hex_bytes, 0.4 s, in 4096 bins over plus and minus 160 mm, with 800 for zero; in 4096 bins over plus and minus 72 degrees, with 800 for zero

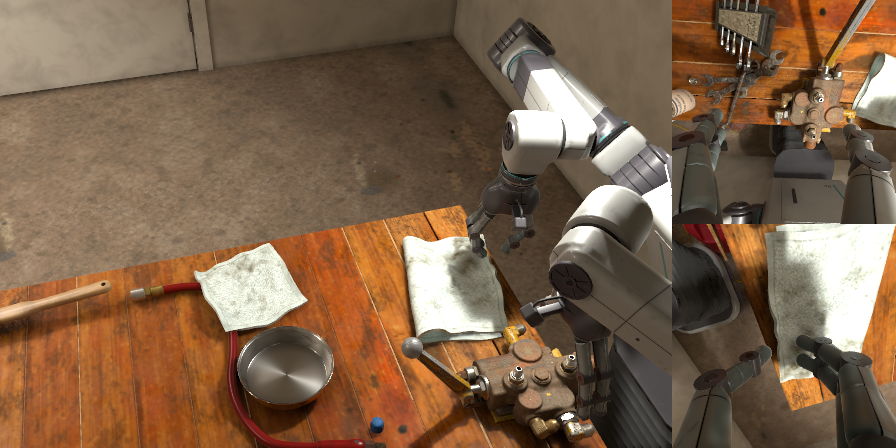R 277 911 929, -9 100 0, -99 -9 -5, 27, tips 0 -23 146, 12 21 147, -12 21 146. L 297 789 594, 0 100 0, -27 0 96, 126, tips 0 75 145, 12 -74 147, -12 -74 147. Camera 1853, 0 68 73, 100 0 0

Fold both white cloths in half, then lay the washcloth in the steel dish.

53C8F888386F802836C8F8008008008008008008008008007FF80C7FF800800800000800800800800800800800800800
